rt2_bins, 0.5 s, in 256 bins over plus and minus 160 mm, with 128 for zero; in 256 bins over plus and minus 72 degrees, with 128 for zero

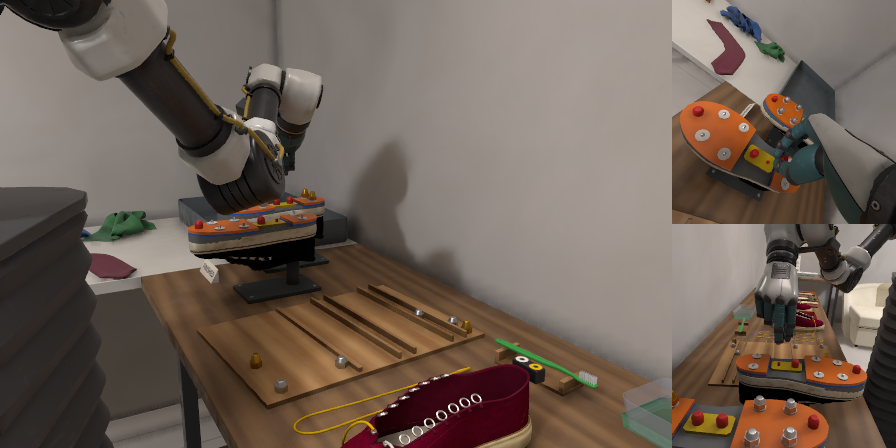R 593 -356 217, 0 1 -100, 92 38 0, 3, tips 16 37 124, 23 49 124, 6 61 125, -10 43 56, -22 42 51. Base. Camera -530 -368 418, 97 -10 -24, -10 -99 -1

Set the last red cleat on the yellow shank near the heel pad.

0 130 130 115 128 128 128 255 128 127 129 128 128 128 128 128 128 128 128 128 128 128 128 128 128 128
